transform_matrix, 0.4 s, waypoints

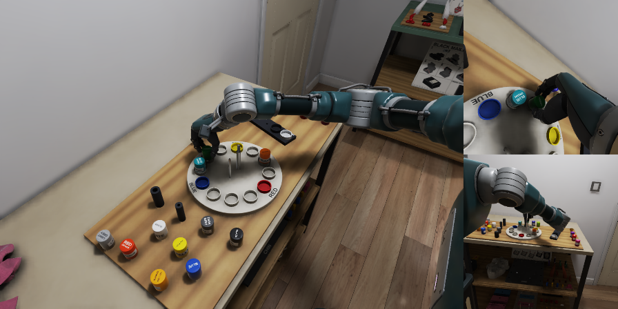R 625 -129 65, 1 0 -100, 100 -4 1, 27, tips 15 25 124, 25 66 126, 6 67 126, -10 43 56, -22 42 51. Base. Camera 233 289 609, 42 -57 -71, -82 -58 -1
matrix: 0.045 0.999 0.007 0.625 0.999 -0.045 0.002 -0.129 0.003 0.007 -1.000 0.065; gripper: 0.027; thumb: 0.015 0.025 0.124; index: 0.025 0.066 0.126; middle: 0.006 0.067 0.126; ring: -0.010 0.043 0.056; little: -0.022 0.042 0.051
base: 0.000 0.000 0.000

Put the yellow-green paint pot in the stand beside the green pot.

matrix: 0.045 0.999 0.007 0.632 0.999 -0.045 0.002 -0.139 0.003 0.007 -1.000 0.090; gripper: 0.048; thumb: 0.015 0.015 0.125; index: 0.024 0.078 0.126; middle: 0.006 0.078 0.126; ring: -0.010 0.041 0.062; little: -0.022 0.040 0.055
